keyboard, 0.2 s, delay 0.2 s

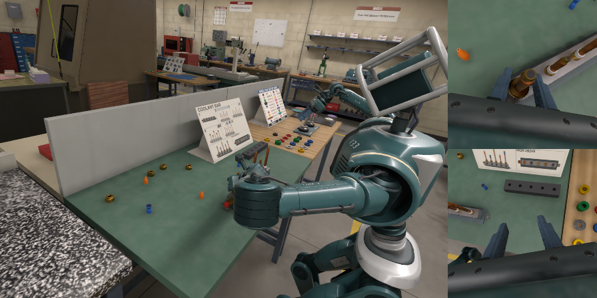R 436 321 1192, -60 79 14, 22 -1 98, 50. L 99 523 786, -21 72 66, 96 2 29, 36. Base. Camera 586, 4 42 91, 99 -10 0

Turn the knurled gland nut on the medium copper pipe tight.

L> d13 s26 x1
